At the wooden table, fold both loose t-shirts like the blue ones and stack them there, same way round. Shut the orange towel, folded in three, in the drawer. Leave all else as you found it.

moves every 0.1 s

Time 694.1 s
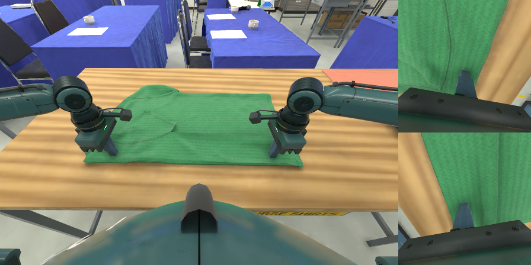C548 R555603325500600500500500600000e619539285 L432605325500600500500500400000e375535278 E500548

R500504500
R500500500 L500500500
hold
hold
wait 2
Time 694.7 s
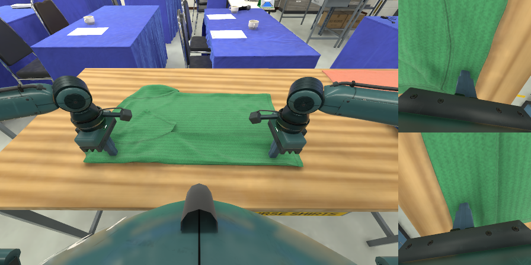C548 R555603325501600500500500600000e619539285 L432605325500600500500500400000e375535278 E500548

hold
R500501497 L500502497
R500502493 L500503493
R500502490 L500502490
R500502489 L500502489
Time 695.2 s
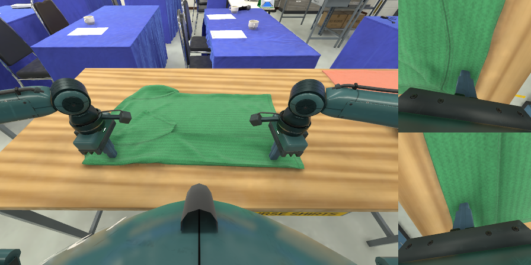C548 R555603322500600500500500600000e620539284 L433605323500600500500500400000e374535277 E500548

R500502489 L500502489
R500501490 L500502489
R500501489 L500502489
R500502489 L499502489
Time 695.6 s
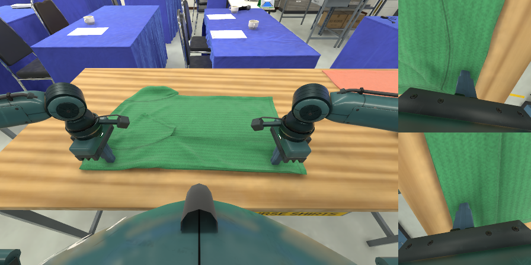C548 R555603318500600500500500600000e621539282 L433605319500600500500500400000e373535274 E500548

R500502489 L499502488
R500501489 L500502489
R500501489 L500502489
R500502490 L499502489
